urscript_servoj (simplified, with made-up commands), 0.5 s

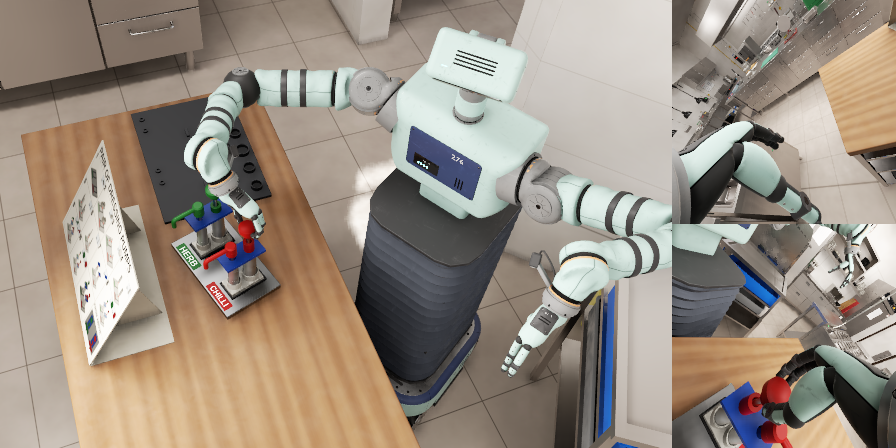R joints 60 71 -37 95 -94 99 95, 462 -253 229, 1 1 -100, -1 100 1, 32, tips 13 16 104, 19 60 105, 3 61 105. L joints 14 114 13 113 125 -80 56, 417 376 365, 0 0 -100, -100 0 0, 81, tips 13 10 103, 18 -89 104, 3 -90 105. Torso joints 288. Base. Camera 1137 425 1544, -49 -33 -81, -62 78 6
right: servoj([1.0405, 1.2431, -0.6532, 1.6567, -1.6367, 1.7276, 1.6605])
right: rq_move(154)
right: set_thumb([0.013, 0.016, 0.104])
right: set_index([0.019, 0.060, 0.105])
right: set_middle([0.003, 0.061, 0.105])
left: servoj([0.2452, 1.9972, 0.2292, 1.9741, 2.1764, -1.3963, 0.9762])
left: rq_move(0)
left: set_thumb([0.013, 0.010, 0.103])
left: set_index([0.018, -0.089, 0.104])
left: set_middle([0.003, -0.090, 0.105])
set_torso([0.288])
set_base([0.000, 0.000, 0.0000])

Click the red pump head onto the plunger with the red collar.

right: servoj([1.0475, 1.2261, -0.6798, 1.6265, -1.6388, 1.7526, 1.6488])
right: rq_move(203)
right: set_thumb([0.019, 0.060, 0.083])
right: set_index([0.017, 0.030, 0.093])
right: set_middle([0.004, 0.043, 0.099])
left: servoj([0.2351, 2.0115, 0.2301, 1.9700, 2.1802, -1.3800, 0.9677])
set_base([0.000, 0.000, 0.0001])
